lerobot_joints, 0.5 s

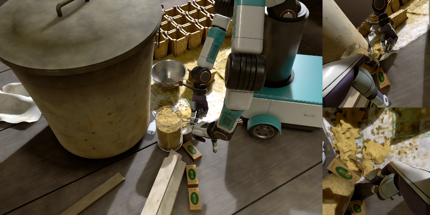R joints 38 -7 -77 34 48 -20 132, 311 188 37, 4 91 -40, -10 -40 -91, 0, tips 15 41 120, 24 53 121, 6 55 122, -8 29 64, -17 31 56. L joints 20 64 -77 83 -113 -23 154, 240 346 118, 0 0 -100, -76 65 0, 93, tips 15 10 122, 24 -103 119, 7 -105 122, -9 -31 78, -18 -32 70. Torso joints 5. Camera 186 1193 1204, 18 -67 -72, -98 -21 -4
{"right_j1.pos": 37.9, "right_j2.pos": -7.0, "right_j3.pos": -77.2, "right_j4.pos": 33.8, "right_j5.pos": 48.4, "right_j6.pos": -20.0, "right_j7.pos": 132.1, "right_grip.pos": 0, "right_thumb_x.pos": 15.3, "right_thumb_y.pos": 41.2, "right_thumb_z.pos": 120.4, "right_index_x.pos": 23.8, "right_index_y.pos": 53.4, "right_index_z.pos": 120.8, "right_middle_x.pos": 6.1, "right_middle_y.pos": 55.0, "right_middle_z.pos": 122.1, "right_ring_x.pos": -7.9, "right_ring_y.pos": 29.0, "right_ring_z.pos": 64.0, "right_little_x.pos": -17.2, "right_little_y.pos": 30.9, "right_little_z.pos": 56.3, "left_j1.pos": 19.9, "left_j2.pos": 64.4, "left_j3.pos": -76.6, "left_j4.pos": 82.8, "left_j5.pos": -112.9, "left_j6.pos": -23.5, "left_j7.pos": 154.3, "left_grip.pos": 100, "left_thumb_x.pos": 15.1, "left_thumb_y.pos": 9.9, "left_thumb_z.pos": 122.1, "left_index_x.pos": 23.9, "left_index_y.pos": -103.1, "left_index_z.pos": 118.9, "left_middle_x.pos": 6.6, "left_middle_y.pos": -105.4, "left_middle_z.pos": 122.4, "left_ring_x.pos": -8.6, "left_ring_y.pos": -31.4, "left_ring_z.pos": 78.1, "left_little_x.pos": -18.1, "left_little_y.pos": -32.0, "left_little_z.pos": 69.9, "t1.pos": 5.3}

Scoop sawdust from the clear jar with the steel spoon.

{"right_j1.pos": 33.2, "right_j2.pos": -4.3, "right_j3.pos": -69.3, "right_j4.pos": 34.1, "right_j5.pos": 94.4, "right_j6.pos": -11.9, "right_j7.pos": 76.7, "right_grip.pos": 0, "right_thumb_x.pos": 17.2, "right_thumb_y.pos": 53.1, "right_thumb_z.pos": 115.0, "right_index_x.pos": 22.5, "right_index_y.pos": 46.9, "right_index_z.pos": 117.9, "right_middle_x.pos": 5.5, "right_middle_y.pos": 50.7, "right_middle_z.pos": 120.1, "right_ring_x.pos": -8.2, "right_ring_y.pos": 29.2, "right_ring_z.pos": 63.1, "right_little_x.pos": -17.0, "right_little_y.pos": 31.0, "right_little_z.pos": 57.4, "left_j1.pos": 20.0, "left_j2.pos": 64.4, "left_j3.pos": -76.6, "left_j4.pos": 82.8, "left_j5.pos": -112.9, "left_j6.pos": -23.3, "left_j7.pos": 154.3, "left_grip.pos": 100, "left_thumb_x.pos": 14.9, "left_thumb_y.pos": 9.7, "left_thumb_z.pos": 122.0, "left_index_x.pos": 24.1, "left_index_y.pos": -103.7, "left_index_z.pos": 119.2, "left_middle_x.pos": 6.6, "left_middle_y.pos": -105.0, "left_middle_z.pos": 122.6, "left_ring_x.pos": -8.9, "left_ring_y.pos": -31.4, "left_ring_z.pos": 77.2, "left_little_x.pos": -17.8, "left_little_y.pos": -32.3, "left_little_z.pos": 70.0, "t1.pos": 5.3}
